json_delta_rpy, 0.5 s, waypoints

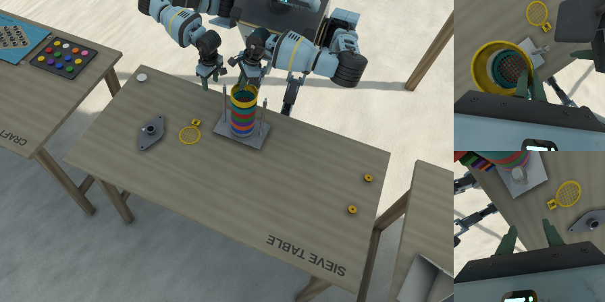R 415 -160 198, 0 0 -100, 97 -24 0, 53. L 418 -26 252, 17 -20 -97, -75 -66 0, 9. Base. Camera 1266 298 1241, -48 -21 -85, -42 91 1

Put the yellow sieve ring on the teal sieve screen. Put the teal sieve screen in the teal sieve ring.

{"right": {"position": {"x": 30.9, "y": -21.9, "z": -52.1}, "rotation": {"roll": -0.1, "pitch": 0.1, "yaw": -33.7}}, "left": {"position": {"x": -11.0, "y": -1.3, "z": -2.1}, "rotation": {"roll": 0.0, "pitch": 0.0, "yaw": -1.6}, "grip": 0.00}}
